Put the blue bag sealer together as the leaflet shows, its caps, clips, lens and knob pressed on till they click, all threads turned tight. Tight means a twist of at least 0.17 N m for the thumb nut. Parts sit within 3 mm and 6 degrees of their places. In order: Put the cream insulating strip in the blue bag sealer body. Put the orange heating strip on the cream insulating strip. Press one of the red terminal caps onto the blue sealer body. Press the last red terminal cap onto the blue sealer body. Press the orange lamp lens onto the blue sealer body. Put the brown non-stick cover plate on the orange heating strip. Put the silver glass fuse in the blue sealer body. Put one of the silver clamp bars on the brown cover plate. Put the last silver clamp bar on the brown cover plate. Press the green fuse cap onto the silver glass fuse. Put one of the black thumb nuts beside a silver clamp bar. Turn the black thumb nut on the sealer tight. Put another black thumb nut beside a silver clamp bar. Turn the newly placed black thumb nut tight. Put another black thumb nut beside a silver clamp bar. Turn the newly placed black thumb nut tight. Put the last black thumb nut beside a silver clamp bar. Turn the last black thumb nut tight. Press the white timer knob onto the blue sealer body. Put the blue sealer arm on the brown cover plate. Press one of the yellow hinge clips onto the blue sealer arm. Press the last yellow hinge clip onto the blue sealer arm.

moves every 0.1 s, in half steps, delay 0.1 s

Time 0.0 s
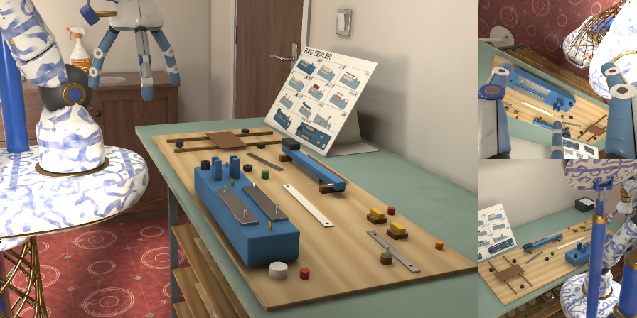C518 R458538467501600500467500594142t500418647i571541647m429541647e381479493

hold
R500506500t500506500i495497500m505497500
R500516500t500512500i490494500m510494500
R500516500i490494500m510494500
Rt500509499i491495499m509495499
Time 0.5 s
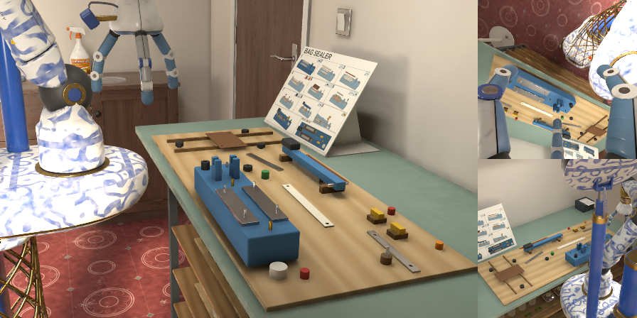C518 R458540467500600500467500594127t500429647i562536647m438536647e381479493

Rt500506500i491495500m509495500
Rt500505500i490495500m510495500
Rt500506500i490494500m510494500
Rt500507500i490494500m510494500
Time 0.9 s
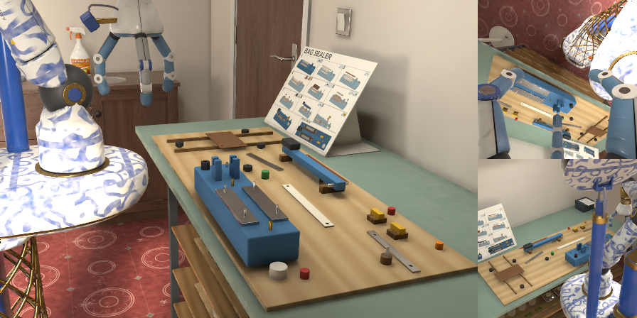C518 R458540467501600500467500594106t500436647i551530647m449530647e381479493

Rt500508500i490494500m510494500 B500499500
Rt500508500i490494500m510494500 B502492500
Rt500508500i490494500m510494500 B504479500
Rt500508500i490494500m510494500 B507466500
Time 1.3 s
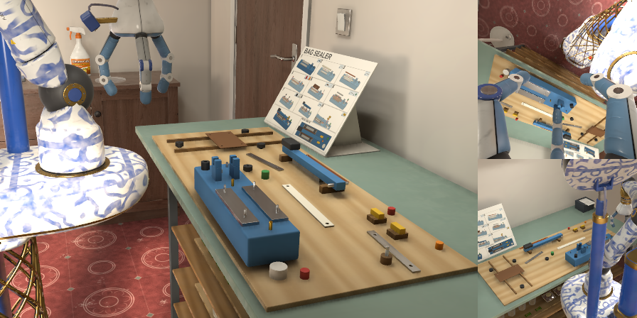C518 R460540464501600500467500594081t500445647i540523647m460523647e383479490

Rt500508500i489494500m511494500 B508457499
Rt500509500i489494500m511494500 B509454499
Rt500512500i489494500m510494500 B509455499
Rt500512500i495497500m505497500 B508460499
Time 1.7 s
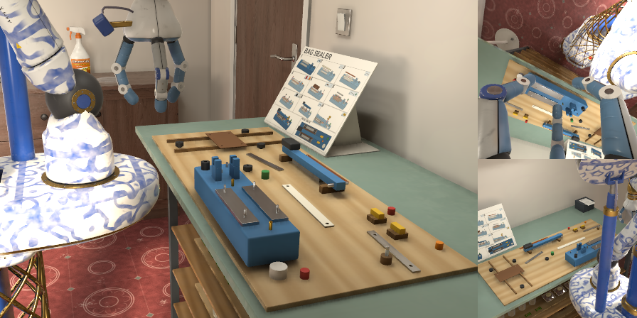C518 R470540447501600500467500594055t500456647i527516647m472516647e393479474

Rt500512500i496498500m504497500 B506470500
Rt500512500i498499500m502499500 B503483500
Rt500505498i492495497m508495497
Rt500501500i499499500m501500500
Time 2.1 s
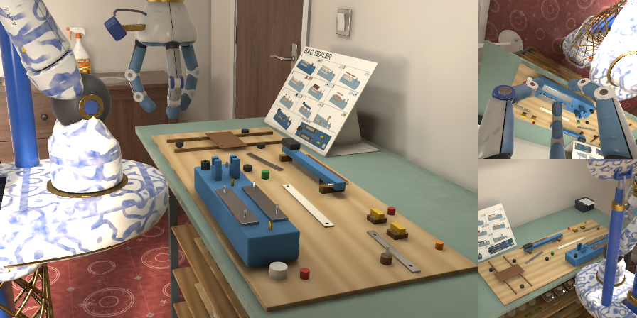C518 R474540440500600500467500594039t500470646i523513647m477513647e397479467

Rt500501500i499499500m501500500
Rt500511498i491495496m510495496
Rt500502500i502501500m498501500
Rt500501501i503502501
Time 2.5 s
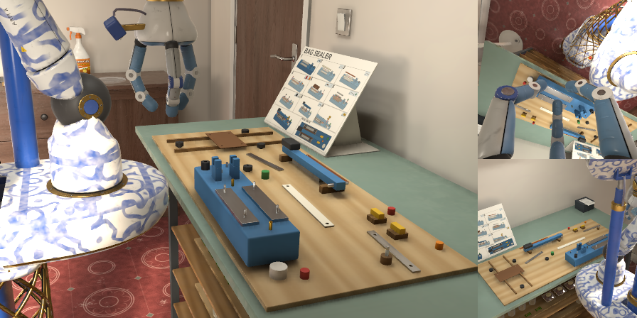C518 R474540440501600500467500594026t500476645i517510644m483510644e397479467

hold
hold
hold
R507496505498504498500
R518490512495512497500
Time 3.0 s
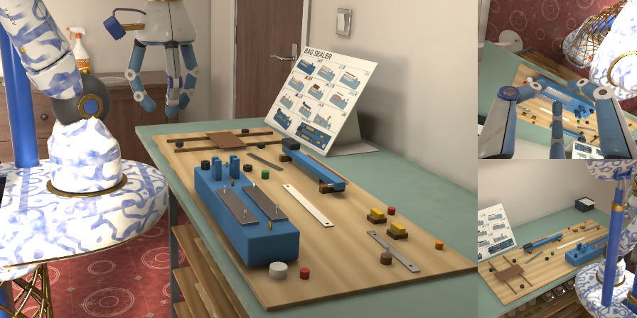C518 R474540440501600500467500595038t500473647i523513647m477513646e397478467

R534484526491524495500
R550478539489536493500
R566478553489544491500
R582484567488552488500e557470561
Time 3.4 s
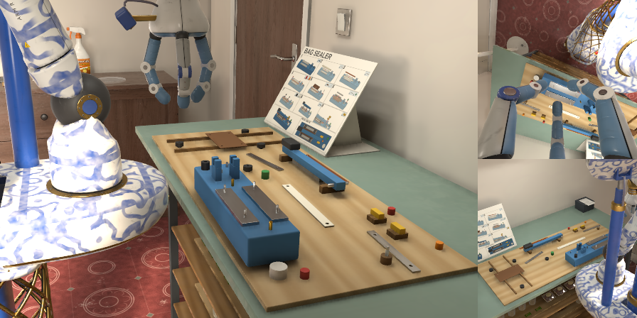C518 R482537446504600493487507599038t500473647i523513647m477513646e403474475

R592498580490558485500e568472567
R600514593494564485500e578476568
R601534605498566486500e587484563
R601556613504568487500e595490559
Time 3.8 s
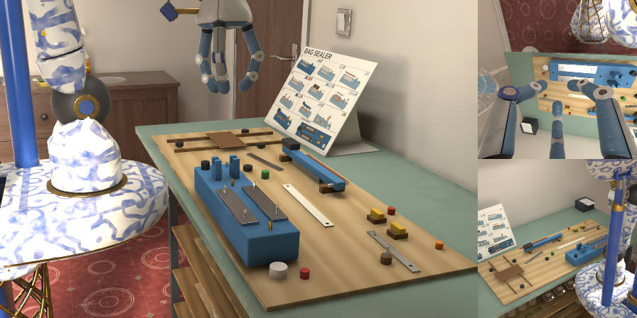C518 R501537463507598484530513594038t500473647i523513647m477514646e420469489

R593574616509568489500
R580588614513566490500
R566596612517564494500e591514532
R551596604518560498500e584518521
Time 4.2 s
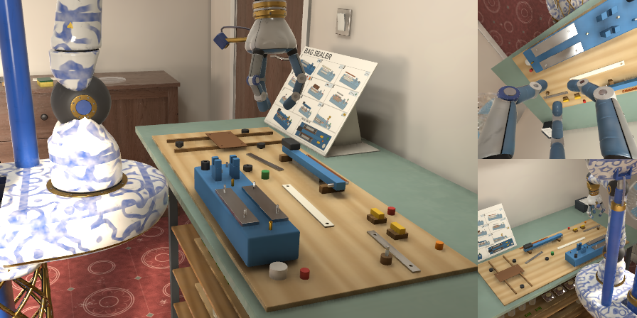C518 R520553487506599486571506570038t500473647i523513647m477514646e440470498

R537590590518556499500e575520514
R525576577518548501500e560518510
R515558563514538502500e545516504
R508540543510526503500e530512500
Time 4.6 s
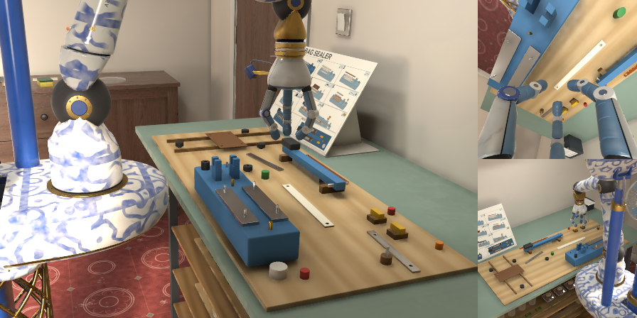C518 R527571505501600496592501538038t500473647i523514647m477514646e454474501

R503522524508514501500
hold
R500500500
hold
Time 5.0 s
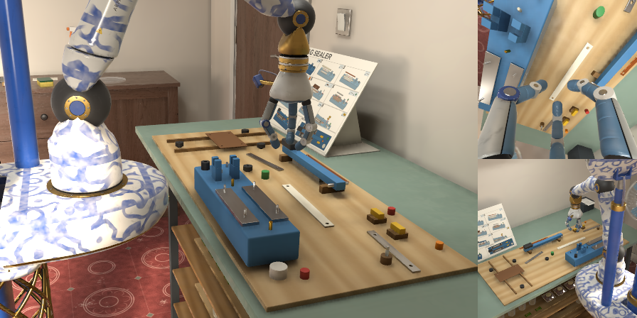C518 R528575510500600500595500530038t500473647i523514647m477514646e456475501

hold
R504490501
R512488502
R527528504
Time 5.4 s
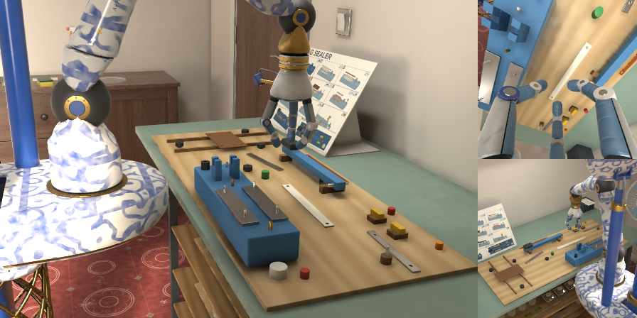C518 R529574510500600500595500530038t500473647i523514647m477514646e457475501

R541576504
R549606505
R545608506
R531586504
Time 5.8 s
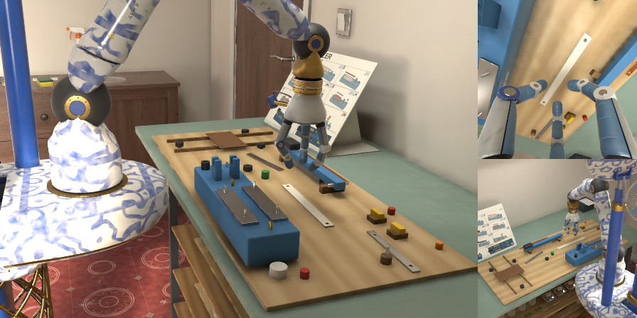C518 R538592511499600500595501530038t500473647i523514647m477514646e472484503

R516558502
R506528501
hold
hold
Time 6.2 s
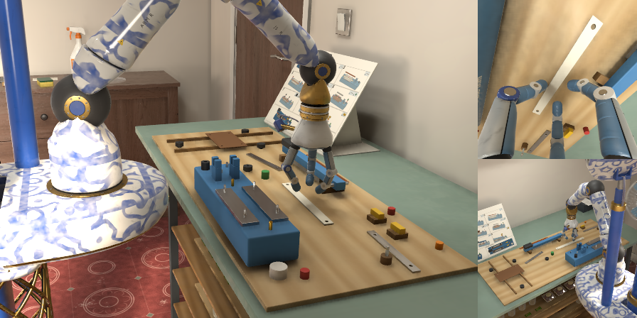C518 R540600511500600500595500530038t500473647i523514647m477514646e477487504

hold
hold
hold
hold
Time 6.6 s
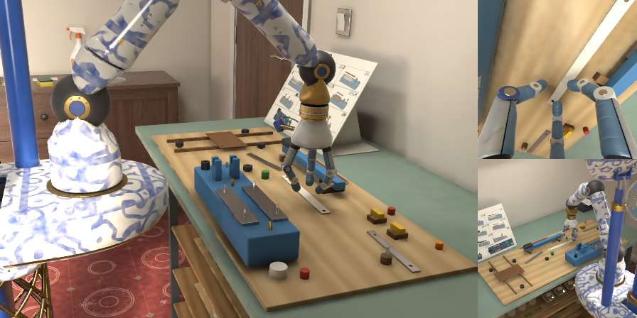C518 R540600511500600500595500530038t500473647i523514647m477514646e477487504

hold
R500486500
R501474506
R500474530
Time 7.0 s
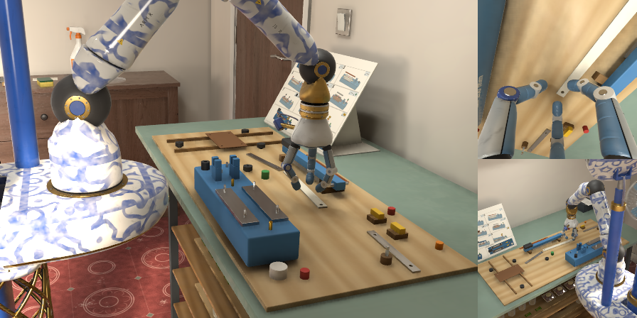C518 R540597512500600500595500530038t500473647i523514647m477514646e475486504

R502486558500502500500
R503502576
R502514574
R502522554
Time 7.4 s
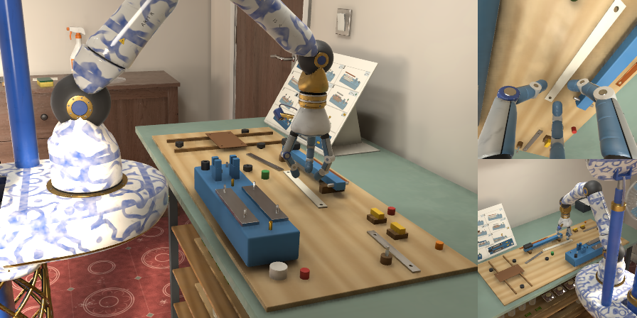C518 R541597525500600500596500529038t500473647i523514647m477514646e476488509

R500522532
R500514514
hold
hold
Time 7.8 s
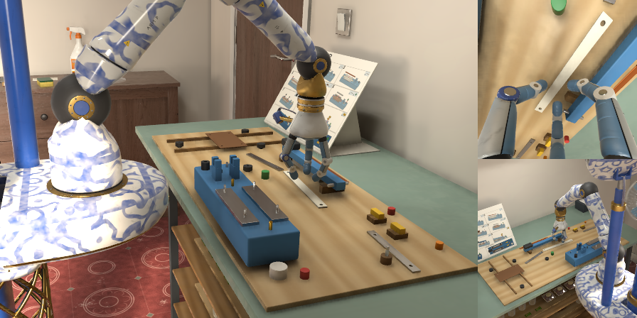C518 R541600530500600500596500529038t500473647i523514647m477514646e478490512

hold
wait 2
R500496500
R500494500
R500494500
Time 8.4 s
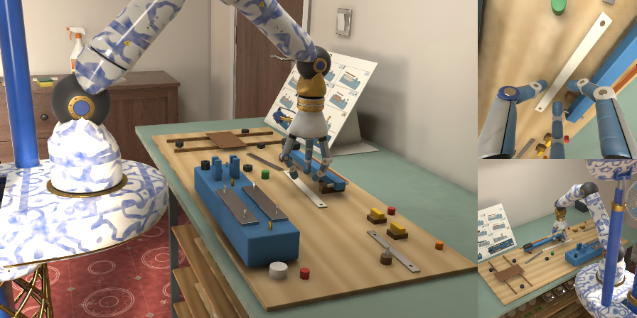C518 R541599530500600500596500529038t500473647i523514647m477514646e477489512

R500494500
R500492500
R498490500
R498490500t500498500i502501500m498501501
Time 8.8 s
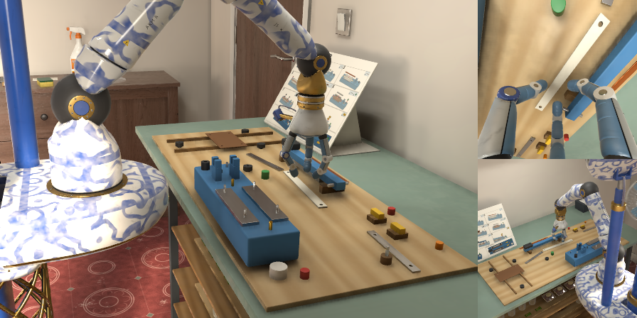C518 R541598530500600500596500529038t500473647i523514647m477514646e477489511

R500490500t500492500i507504500m493504501
R500488500t500487500i512507500m489507501
R498488500500502500500t500483500i515509500m485509500
R496492501t500482500i516509500m484509500
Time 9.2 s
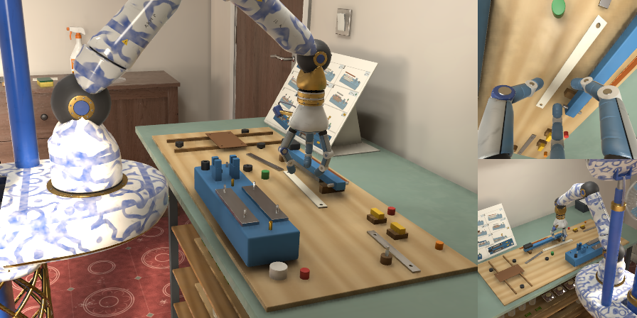C518 R541595530500600500596500529061t500461647i533519647m467519647e476488511

R496500501498504500500t500482499i516509499m484509499
R496506501498504500500t500506499i495497499m505497499
R496510501500504500500i490494500
R498512500t500512500i490494500m510494500
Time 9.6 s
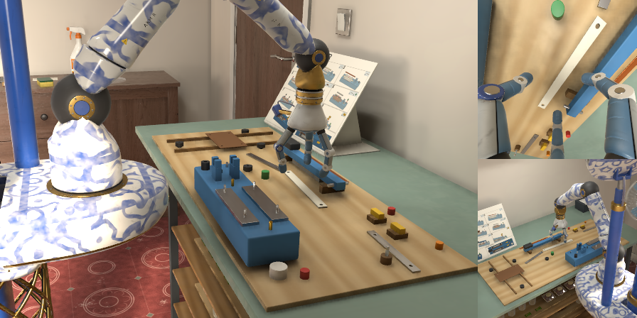C518 R540596530500600500596500526071t500456647i538522647m462522647e476488512

R498512500t500509500i491495500m509495500
R498510500t500512500i490494500m510494500
R498508500t500512500i490494500m510494500
R500506500t500503499i495497499m505497499
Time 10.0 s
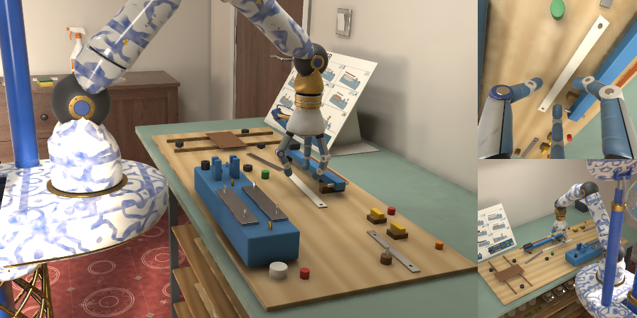C518 R540599530500600500597500526046t500470647i527516647m473516647e476488512

R500506500t500501500i499499500m501499500
R500504500t500497500i503501500m497501500
R500502500t500493500i507504500m492504500
R500502500t500487500i512507500m488507500
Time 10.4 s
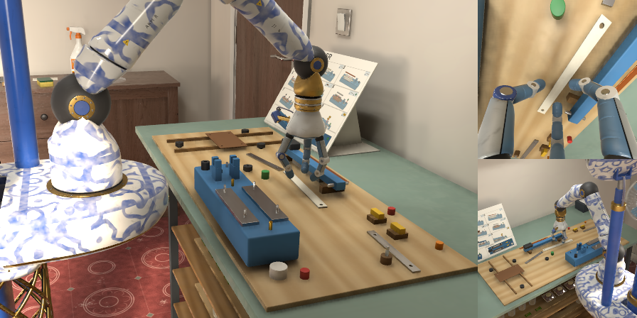C518 R540600530500600500597500526047t500468646i527515647m472515646e477489512

Rt500483500i515509500m485509500
Rt500482500i516510500m484510500
Rt500485500i514508500m487508500
hold
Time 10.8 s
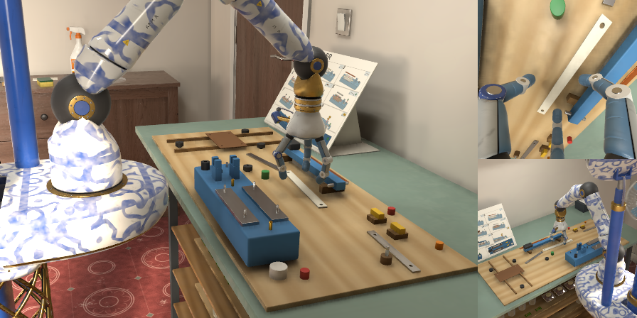C518 R540600530500600500597500526088t500448647i544526647m455526647e477489512

hold
Rm498501500
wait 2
R500494500
R500488500t500503500i497499500m503498500
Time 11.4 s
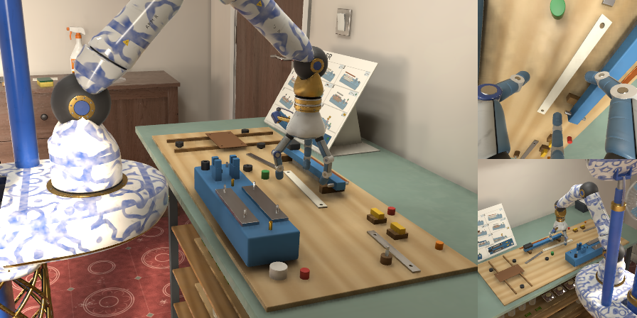C518 R540600530500600500597500526097t500443646i549528647m451528647e477489512

R500480500t500509500i493496500m507496500
R500478502t500502500i498499500m501499500
R502486512t500504500i494497500m505497500
R501498522i498499500m502499500
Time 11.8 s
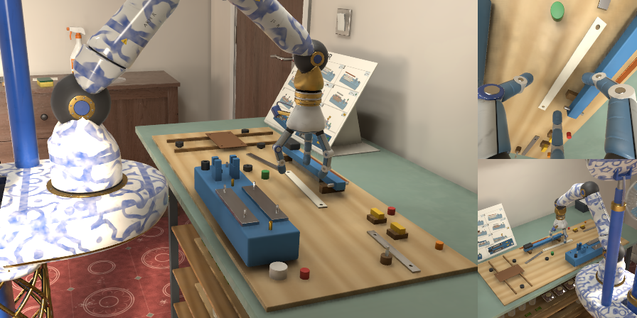C518 R540596531500600500597500526088t500448647i545526647m455526647e475487512

R501512522t500504500i496497500m504498500
R500520514t500505500i496497500m504498500
R501518506t500505500m504498500
R501512504t500502500i497498500
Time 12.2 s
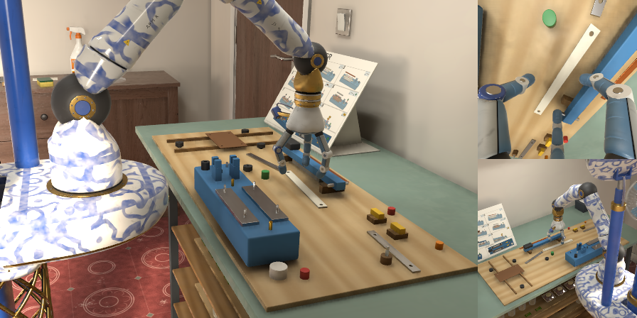C518 R540599534500600500597500526077t500453647i540523647m460523647e477489514

R500506502t500506499i492496499m508495499
Rt500501500i498499500m502499500
Ri500501500m499500500
Rm497502501
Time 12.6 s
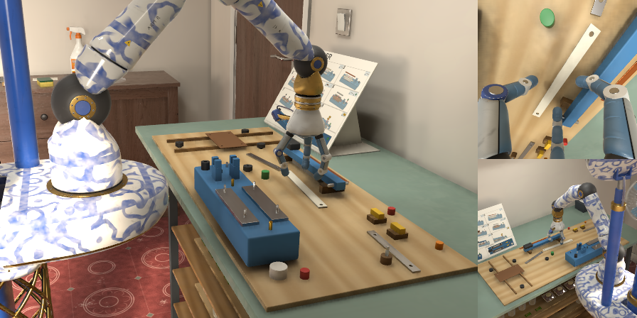C518 R540600535500600500597500526069t500456646i536521646m463521646e477490514

Rm498501500
hold
Ri501500500
hold
R500502498
R500512498
R500524498
